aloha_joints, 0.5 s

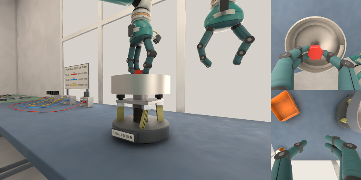R joints 134 64 -85 81 112 -100 -19, 552 -198 221, 0 0 -100, 41 91 0, 48, tips 0 -33 145, 12 32 146, -12 32 146. L joints 135 40 -85 66 -68 97 -86, 566 30 196, 0 0 -100, -79 -61 0, 33, tips 0 25 145, 12 -25 146, -12 -24 146. Torso joints 398. Base. Camera 187 9 145, 99 10 -2, 10 -99 0
[2.353, 0.692, -1.481, 1.152, -1.182, 1.687, -1.504, 0.26, 0.000, 0.025, 0.145, 0.012, -0.025, 0.146, -0.012, -0.024, 0.146, 2.332, 1.124, -1.477, 1.406, 1.962, -1.752, -0.334, 0.38, 0.000, -0.033, 0.145, 0.012, 0.032, 0.146, -0.012, 0.032, 0.146, 0.398, 0.000, 0.000, 0.000]

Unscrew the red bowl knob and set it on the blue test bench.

[2.426, 0.688, -1.616, 1.135, -1.078, 1.628, -0.367, 0.14, 0.000, 0.017, 0.142, 0.012, -0.017, 0.145, -0.012, -0.017, 0.145, 2.337, 1.124, -1.476, 1.404, 1.963, -1.757, -0.334, 0.38, 0.000, -0.033, 0.145, 0.012, 0.032, 0.146, -0.012, 0.032, 0.146, 0.396, 0.000, 0.000, 0.000]
